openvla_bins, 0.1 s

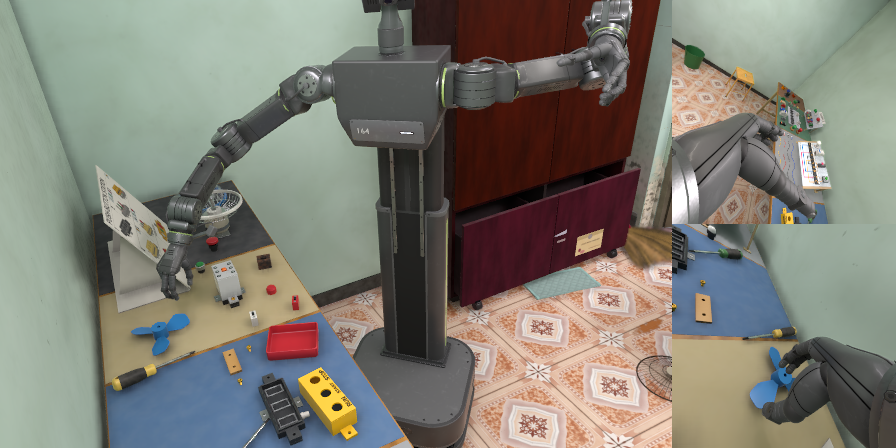R -395 166 1371, 11 86 49, -42 49 -77, 48, tips 13 9 104, 20 70 105, 5 70 105, -8 33 55, -18 33 50. L 432 -257 930, -85 48 -24, -52 -65 55, 81, tips 13 10 103, 18 -89 104, 3 -89 105, -11 -90 102, -24 -88 86. Base. Camera 891, -9 -87 -49

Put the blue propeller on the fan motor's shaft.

118 137 125 129 136 132 155 128 128 128 128 128 128 128 128 128 128 128 128 128 128 128 128 128 128 128 128 128 255 128 128 128 128 128 128 128 128 128 128 128 128 128 128 128 128 128 128
